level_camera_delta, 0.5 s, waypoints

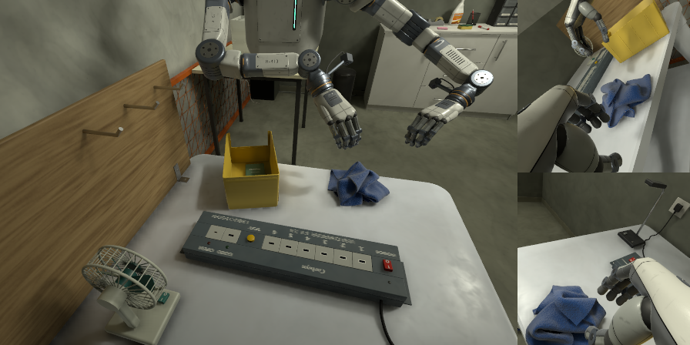R 233 365 606, 31 95 0, 32 -11 -94, 44, tips 15 17 124, 21 76 126, 4 76 125, -12 76 121, -28 78 109. L 470 421 666, -28 94 -19, 86 34 39, 42, tips 15 -18 125, 21 -75 125, 4 -76 126, -13 -75 122, -28 -78 110. Camera 1259, -2 62 78, 100 3 0

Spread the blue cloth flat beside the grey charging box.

R521537485446472500499t500500500i500501500m500500500r500500500l500500500 L500504500500500500501t499501499m500500500l500500500
